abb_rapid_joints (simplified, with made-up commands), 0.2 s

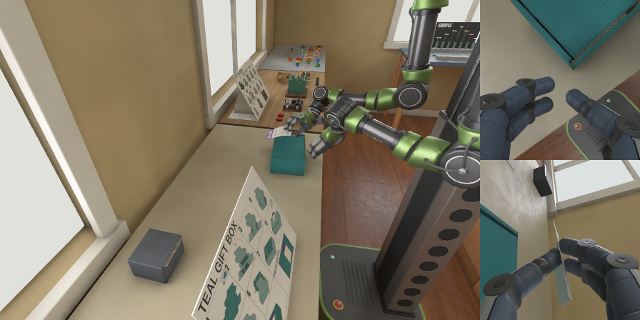R joints 26 -16 99 46 -81 -76, 452 -167 1022, 66 74 -10, 20 -5 98, 0, tips 0 -5 145, 12 7 145, -12 10 147. L joints -40 -15 113 31 -82 73, 344 -48 991, 43 -16 -89, -71 -67 -21, 11, tips 0 15 145, 12 -14 146, -12 -14 146. Torso joints 823. Base. Camera 460 844 1554, 17 -81 -57, -98 -19 -3
T_ROB_R: MoveAbsJ [25.9,-16.4,98.9,45.7,-80.5,-76.0], v10, fine, tool0;
T_ROB_R: g_MoveTo 0.0;
T_ROB_R: Set_thumb [0.0,-5.0,144.9];
T_ROB_R: Set_index [11.5,6.9,145.5];
T_ROB_R: Set_middle [-11.5,10.2,146.6];
T_ROB_L: MoveAbsJ [-40.3,-14.7,113.0,30.9,-81.8,72.7], v10, fine, tool0;
T_ROB_L: g_MoveTo 11.3;
T_ROB_L: Set_thumb [0.0,14.7,145.2];
T_ROB_L: Set_index [11.5,-13.8,146.4];
T_ROB_L: Set_middle [-11.5,-13.7,146.4];
Set_torso [823.2];
Set_base [0.0,0.0,0.0];

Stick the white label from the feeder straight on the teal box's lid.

T_ROB_R: MoveAbsJ [34.6,-16.4,96.6,46.2,-85.3,-88.0], v200, fine, tool0;
T_ROB_R: g_MoveTo 0.2;
T_ROB_R: Set_thumb [0.0,-0.1,142.8];
T_ROB_R: Set_index [11.5,0.4,142.2];
T_ROB_R: Set_middle [-11.5,5.3,144.6];
T_ROB_L: MoveAbsJ [-35.4,-7.9,105.9,40.2,-77.2,80.8], v300, fine, tool0;
T_ROB_L: g_MoveTo 11.7;
T_ROB_L: Set_thumb [0.0,15.0,145.2];
T_ROB_L: Set_index [11.5,-14.2,146.6];
T_ROB_L: Set_middle [-11.5,-14.0,146.5];
Set_base [-0.1,0.0,0.0];
